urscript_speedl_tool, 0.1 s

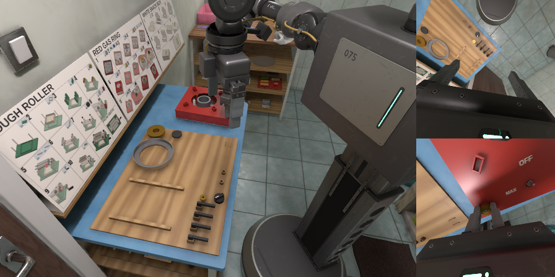R 99 700 921, 1 100 0, 47 0 88, 22. L 31 292 413, 0 100 0, 33 0 -94, 110. Base. Camera 779, 0 69 73, 100 0 0

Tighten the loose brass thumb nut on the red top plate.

speedl(in_tool([0.002, 0.003, 0.001, 0.01, -0.01, 1.90]), a=5) # right
rq_move(254) # right
speedl(in_tool([0.000, 0.000, 0.000, 0.00, 0.00, 0.00]), a=5) # left
rq_move(0) # left
set_base([0.000, 0.000, 0.00])
